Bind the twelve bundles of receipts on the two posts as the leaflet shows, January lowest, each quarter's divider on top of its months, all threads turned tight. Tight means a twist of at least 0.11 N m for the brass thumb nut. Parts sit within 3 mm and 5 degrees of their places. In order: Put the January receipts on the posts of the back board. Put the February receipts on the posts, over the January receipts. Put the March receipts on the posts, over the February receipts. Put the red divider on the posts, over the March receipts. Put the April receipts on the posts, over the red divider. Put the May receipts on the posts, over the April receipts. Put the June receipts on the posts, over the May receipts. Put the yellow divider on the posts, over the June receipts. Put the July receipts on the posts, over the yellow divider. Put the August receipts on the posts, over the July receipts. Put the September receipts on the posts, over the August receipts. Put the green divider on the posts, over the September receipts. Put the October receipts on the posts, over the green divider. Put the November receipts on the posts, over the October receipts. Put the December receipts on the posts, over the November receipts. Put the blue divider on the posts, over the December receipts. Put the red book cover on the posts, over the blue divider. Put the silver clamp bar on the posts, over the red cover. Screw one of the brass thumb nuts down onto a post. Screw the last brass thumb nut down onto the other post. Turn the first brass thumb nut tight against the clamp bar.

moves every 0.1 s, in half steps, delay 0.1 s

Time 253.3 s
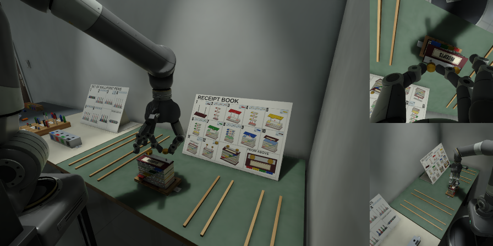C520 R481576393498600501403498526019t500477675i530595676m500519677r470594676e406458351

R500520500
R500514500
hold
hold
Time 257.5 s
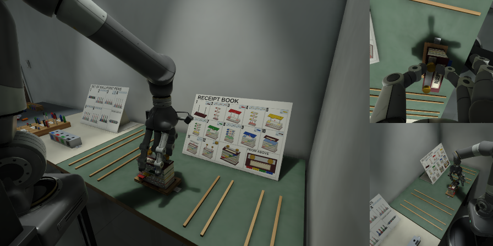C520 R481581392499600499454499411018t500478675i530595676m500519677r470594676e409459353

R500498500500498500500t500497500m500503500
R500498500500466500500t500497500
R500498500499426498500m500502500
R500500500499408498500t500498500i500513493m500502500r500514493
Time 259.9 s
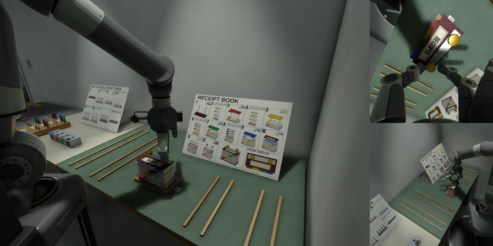C520 R481581393500600502491498600029t500473676i530625657m500525677r470625657e408459352

R499500498500410500500
R500500500500410500500t500502500m500499500
R500500500500408500500t500505500m500496500
R500500500500406500500
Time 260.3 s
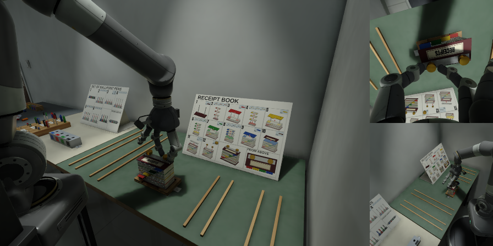C520 R481581393499600501427498569028t500473676i530625657m500525677r470625657e408459352

R500500500500432500500t500504500
R500500500499472498500t500499500m500496500
R500500500499494498500t500501500m500499500
R498500501500500500500t500504498i500499501m500494498r500498502
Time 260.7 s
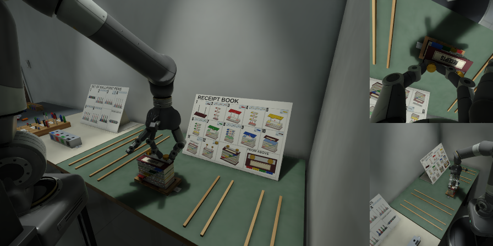C520 R481581392499600501403498526022t500476676i530625657m500522678r470625657e409459352

Rt500509497i500495505m500490496r500494505
Rt500510496i500491508m500487495r500492506
R500500500i500491507r500492506
R500500500500526500500t500509497i500492506r500492506
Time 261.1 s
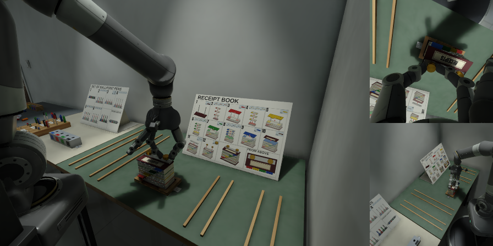C520 R481581393499600501403499526019t500477675i530620661m500520677r470619661e408459352

R500500500500566500500i500492506r500492505
R500500500500590500500i500492505r500492505
R500500500500594500500i500492505r500492505
R500500500500592500500r500492505
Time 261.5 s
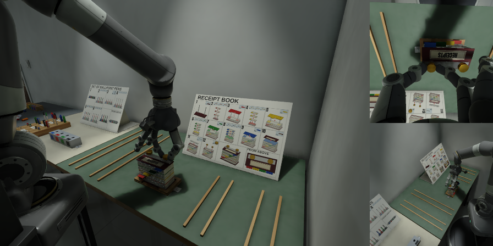C520 R481581393499600501423499564019t500478675i530610669m500520677r470609668e408459352

R500500500500590500500i500493504r500492505
R500500500500590500500r500492504
R500500500500592500500i500495503r500493504
R500500500500592500500
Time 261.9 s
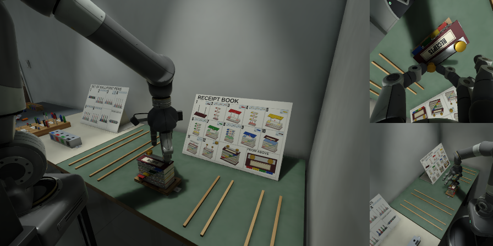C520 R481581393500600501484499599019t500478675i530602673m500520677r470601674e408459352

R500500500500592500500i500498501r500496502
R500500500502592499500
R500500500502592499500
R500500500501590502500
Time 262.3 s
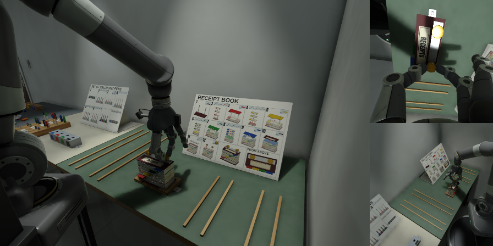C520 R481581393501600501553498585019t500478675i530599675m500520677r470595676e407459352

R500500500501590502500
R500500500500592500500
R500500500500592500500i500499500
R500500500500592500500
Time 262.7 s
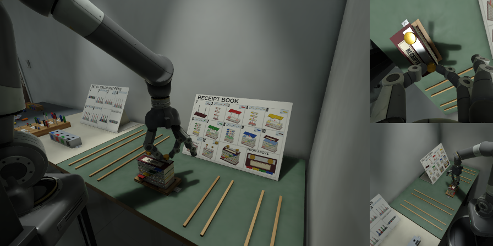C520 R481581392502600501596498529019t500478675i530599675m500520677r470594677e407459352

R500500500500592500500
R500500500500590500500i500497501
R502500499500590500500
R500500500500592500500
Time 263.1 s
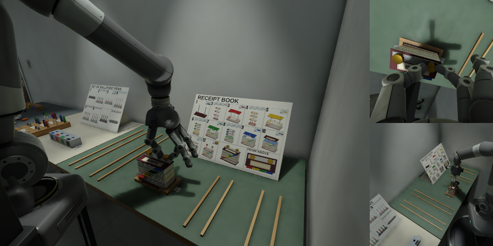C520 R481581392501600499591498459019t500478675i530597675m500520677r470594677e407459352

R500500500500594500500
R500500500500596500500
R500500500500596500500
R499500498500594500500
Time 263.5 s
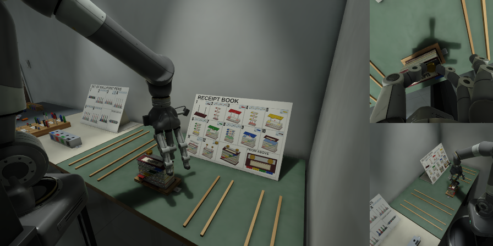C520 R481581393501600499540498408019t500478675i530595676m500520677r470594677e408459353

R499500498500596500500
R500500500500596500500
R500500500500576500500t500505499m500493498
R500500500500538500500t500501500m500499500
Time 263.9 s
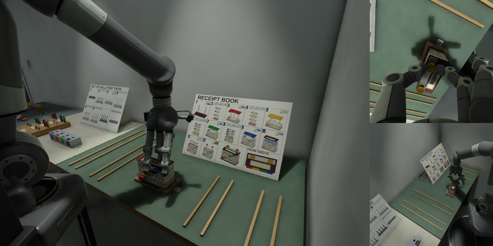C520 R481581392499600498467498406019t500478675i530595676m500520677r470594677e408459353

R500498500t500499500m500501500
Rt500497500m500503500
R500498500500480500500
R500498500500440500500
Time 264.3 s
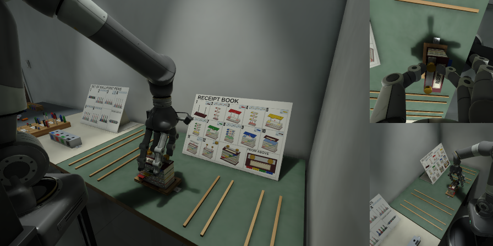C520 R481581392499600499452498412022t500476676i530595676m500522677r470594677e409459353

R500498500500412500500i500504498r500504498
R500500500500406500500t500499500i500516492m500502500r500516491
R500500500500404500500t500498500i500517491r500520488
R499500498500404500500i500516490m500502501
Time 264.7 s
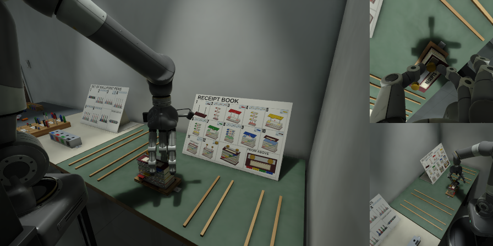C520 R481581393500600498508498400026t500474676i530600674m500523677r470599674e408459353

R499500498500406500500i500513491r500514490
R500500500500406500500i500512490r500510492
R500500500500406500500i500509492r500508494
R500500500500408500500r500506496
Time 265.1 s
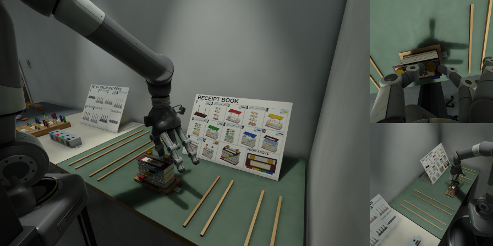C520 R481581392501600499574498432029t500473676i530619662m500525678r470619661e407459352

R500500500500410500500
R500500500500410500500i500502499
R500500500500410500500
R500500500500410500500r500502498
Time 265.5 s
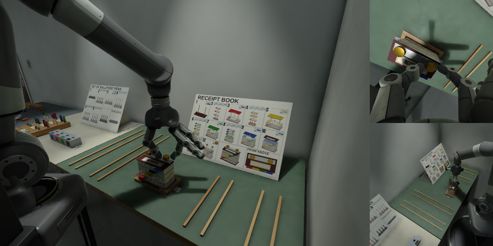C520 R481581392502600500600498498029t500472676i530625657m500525678r470623658e407459352

R500500500500408500500
R500500500500408500500
R500500500500410500500
R500500500498410501500
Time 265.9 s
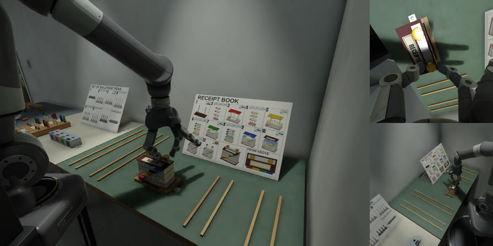C520 R481581393502600501577498564029t500472676i530625657m500525678r470623659e407459352

R500500500498408501500
R501500502500408500500
R502500499500410500500
R500500500500410500500
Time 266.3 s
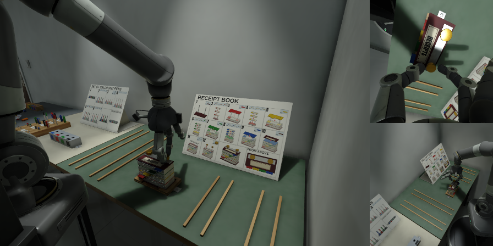C520 R481581393500600502515498599029t500472676i530625657m500525678r470623659e407459352

R500500500500408500500
R500500500500408500500
R500500500500410500500
R500500500500408500500t500504500m500495500r500502498
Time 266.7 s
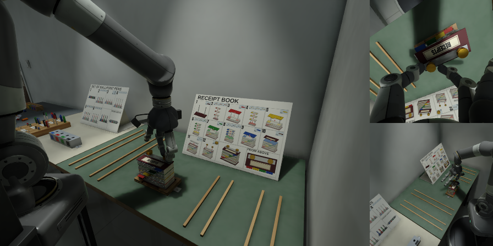C520 R481581393499600502447498585029t500472676i530625657m500525678r470623659e408459352

R500500500500406500500
R500500500500418500500t500504500m500495500
R500500500500456500500t500504500m500495500
R500500500500488500500t500501500m500498499
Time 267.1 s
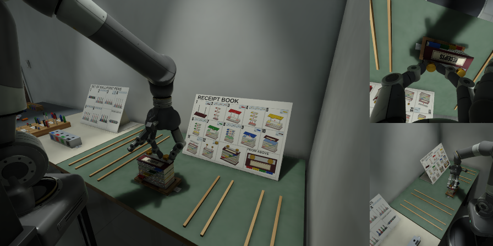C520 R481581393498600501405498531022t500476676i530625657m500521678r470622659e408459353

Rt500504499i500498502m500493497r500501499
Rt500507497i500494505m500488495r500497502
Rt500509497i500491508m500485495r500493506
R500500500i500492507m500486495r500492506
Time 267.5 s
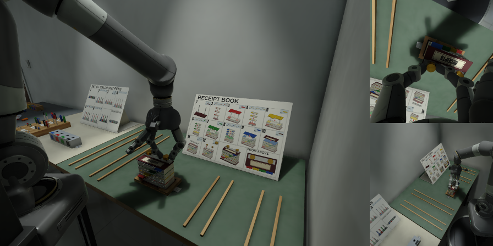C520 R481581393498600501403498526020t500477676i530623659m500520678r470620661e409459353

R500500500500512500500i500492506m500486495r500494504
R500500500500550500500i500492506r500495503
R500500500500584500500i500494504r500493504
R500500500500594500500i500498501r500492505
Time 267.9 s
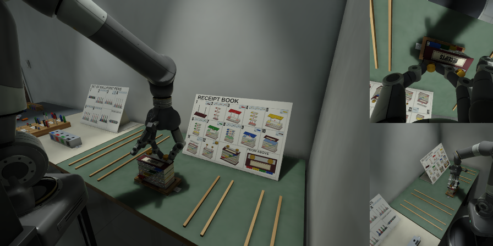C520 R481581393498600501409498542018t500477675i530610669m500519678r470610668e408459353

R500500500500592500500r500492505
R500500500500592500500r500493504
R500500500500592500500
R500500500500592500500
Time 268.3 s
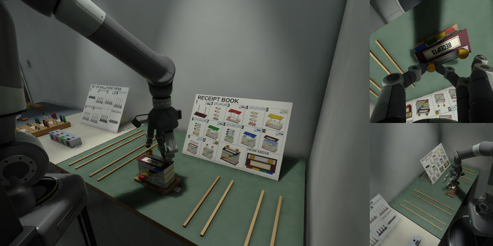C520 R481581393500600502460498592018t500477675i530603673m500519678r470602674e408459352

R500500500500592500500
R499500498500592500500t500509497i500505497r500498501
R499500498500590500500
R500500500500590500500
